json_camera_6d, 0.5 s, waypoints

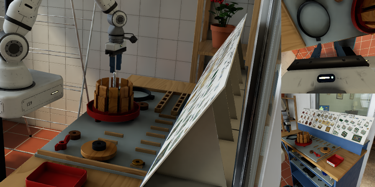R -112 -111 1683, -5 94 33, -41 28 -87, 46. Base. Camera 604, 6 -94 -33
{"arm": {"position": [-0.112, -0.111, 1.683], "rotation": [0.909, 0.180, -0.377, -0.415, 0.279, -0.866], "gripper": 0.046}, "base": [0.000, 0.000, 0.000]}

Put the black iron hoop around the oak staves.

{"arm": {"position": [-0.111, -0.060, 1.770], "rotation": [0.924, 0.171, -0.342, -0.380, 0.296, -0.876], "gripper": 0.046}, "base": [0.000, 0.000, 0.000]}
